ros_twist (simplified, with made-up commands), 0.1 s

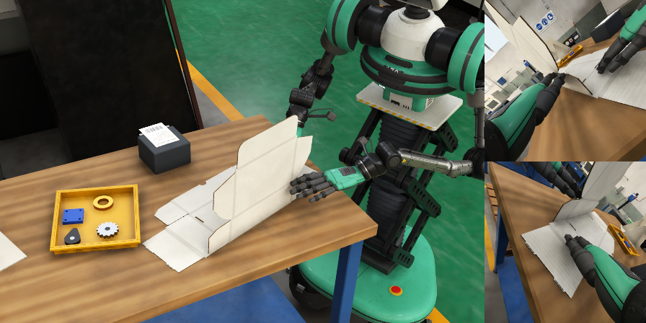R 409 -141 832, 6 2 -100, 96 29 6, 30, tips 56 103 74, 27 143 96, 4 155 100, -17 144 98, -40 124 84. L 502 38 865, 34 -22 -91, -77 50 -40, 31, tips 55 -104 74, 32 -146 92, 4 -154 102, -18 -145 98, -39 -120 88. Base. Camera 1711 766 1973, -63 -53 -57, -65 76 2

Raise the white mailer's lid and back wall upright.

right_twist: {linear: {x: 0.000, y: 0.000, z: 0.000}, angular: {x: 0.00, y: 0.00, z: 0.00}}
right_gripper: {position: 0.016}
right_thumb: {thumb_x: 0.000, thumb_y: 0.000, thumb_z: 0.000}
right_index: {index_x: 0.000, index_y: 0.000, index_z: 0.000}
right_middle: {middle_x: 0.000, middle_y: 0.000, middle_z: 0.000}
right_ring: {ring_x: 0.000, ring_y: 0.000, ring_z: 0.000}
right_little: {little_x: 0.000, little_y: 0.000, little_z: 0.000}
left_twist: {linear: {x: 0.007, y: 0.111, z: -0.014}, angular: {x: 0.00, y: 0.00, z: 0.00}}
left_gripper: {position: 0.031}
left_thumb: {thumb_x: 0.000, thumb_y: 0.000, thumb_z: 0.000}
left_index: {index_x: -0.010, index_y: 0.001, index_z: 0.011}
left_middle: {middle_x: 0.000, middle_y: 0.000, middle_z: 0.000}
left_ring: {ring_x: 0.000, ring_y: 0.000, ring_z: 0.000}
left_little: {little_x: 0.000, little_y: 0.000, little_z: 0.000}
cmd_vel: {linear: {x: 0.000, y: 0.000}, angular: {z: 0.00}}
